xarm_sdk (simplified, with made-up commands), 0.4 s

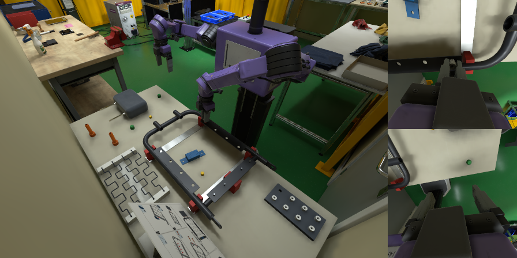R 340 -350 253, 0 0 -100, 0 -100 0, 94. L 356 3 103, 0 0 -100, -26 -97 0, 17. Base. Camera 848 488 750, -45 -52 -73, -75 66 -2
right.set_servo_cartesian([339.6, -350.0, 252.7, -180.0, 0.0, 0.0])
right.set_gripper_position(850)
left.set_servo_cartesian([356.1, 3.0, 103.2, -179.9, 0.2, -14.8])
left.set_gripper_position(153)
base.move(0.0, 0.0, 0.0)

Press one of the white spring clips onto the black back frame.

right.set_servo_cartesian([339.7, -349.9, 252.7, -180.0, 0.0, 0.0])
left.set_servo_cartesian([356.2, 3.1, 82.3, -180.1, 0.1, -14.8])
left.set_gripper_position(0)
base.move(0.3, 0.0, 0.0)
